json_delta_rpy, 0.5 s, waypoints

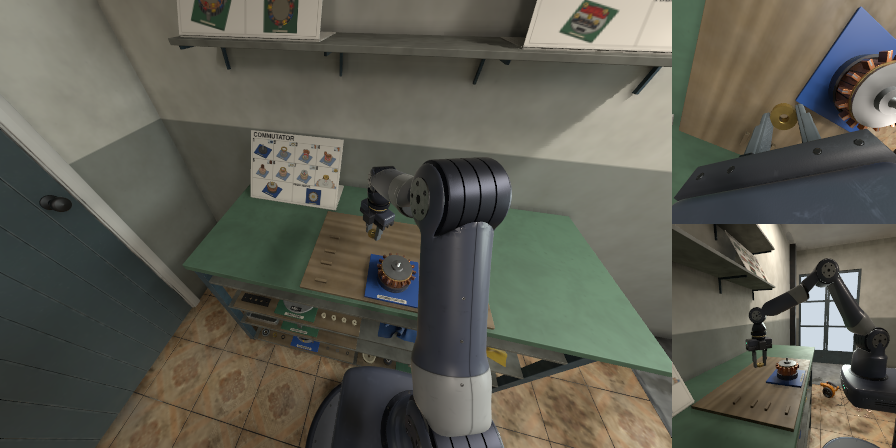R 556 157 109, 1 0 -100, -68 -73 0, 35. Base. Camera 20 172 690, 68 15 -72, 22 -98 0

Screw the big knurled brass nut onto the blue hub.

{"arm": {"position": {"x": -84.3, "y": -67.4, "z": 32.3}, "rotation": {"roll": 0.1, "pitch": 0.6, "yaw": 27.9}, "grip": 0.00}}
